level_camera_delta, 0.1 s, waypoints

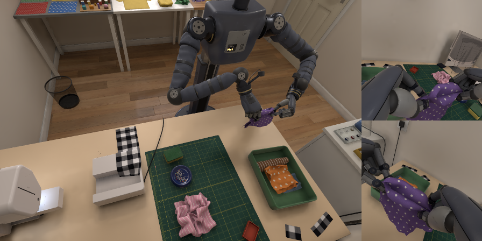R 412 682 539, 27 96 -3, 36 -13 -93, 0, tips 17 58 120, 15 72 125, 6 45 63, -10 43 56, -22 42 51. L 512 667 549, -83 51 -21, -15 14 98, 0, tips 13 -39 124, 16 -54 126, 6 -45 62, -10 -43 56, -22 -42 51. Base. Camera 1677, 6 81 58, 100 -8 0

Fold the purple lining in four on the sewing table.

R505498491500500498500t500508496i502484496m500500500r500500500l501499501 L506498492500500500500t503489497i503514495m500500500r500500500l501502502 B500500500
